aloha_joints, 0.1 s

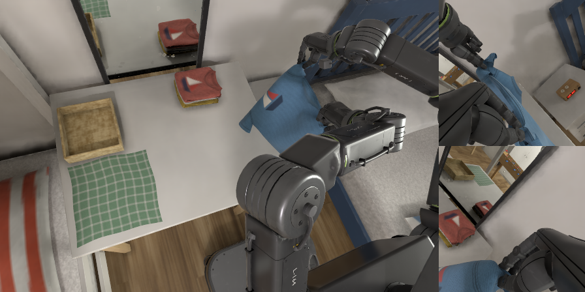R joints 123 31 -105 81 -92 70 -134, 626 -134 1202, 4 -4 -100, 100 9 4, 1, tips 13 27 105, 22 40 105, 5 42 106, -9 36 47, -18 35 43. L joints 136 1 -105 99 94 -68 93, 439 -126 1167, 2 -5 -100, -99 11 -3, 0, tips 12 -29 105, 14 -41 105, 5 -38 53, -8 -36 47, -18 -35 43. Torso joints 727. Base. Camera 265 346 1748, 32 -27 -91, -35 -92 15
[2.369, 0.023, -1.833, 1.732, 1.645, -1.192, 1.628, 0.00, 0.012, -0.029, 0.105, 0.014, -0.041, 0.105, 0.005, -0.038, 0.053, -0.008, -0.036, 0.047, -0.018, -0.035, 0.043, 2.139, 0.539, -1.835, 1.415, -1.611, 1.220, -2.345, 0.02, 0.013, 0.027, 0.105, 0.022, 0.040, 0.105, 0.005, 0.042, 0.106, -0.009, 0.036, 0.047, -0.018, 0.035, 0.043, 0.727, 0.000, 0.000, 0.000]

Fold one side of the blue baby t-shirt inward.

[2.344, -0.003, -1.819, 1.704, 1.616, -1.145, 1.689, 0.00, 0.015, -0.052, 0.096, 0.019, -0.021, 0.095, 0.005, -0.038, 0.053, -0.008, -0.036, 0.047, -0.018, -0.034, 0.043, 2.163, 0.588, -1.872, 1.439, -1.632, 1.232, -2.405, 0.00, 0.016, 0.053, 0.094, 0.015, 0.029, 0.099, 0.004, 0.030, 0.098, -0.009, 0.035, 0.047, -0.018, 0.035, 0.043, 0.727, 0.000, 0.000, 0.000]
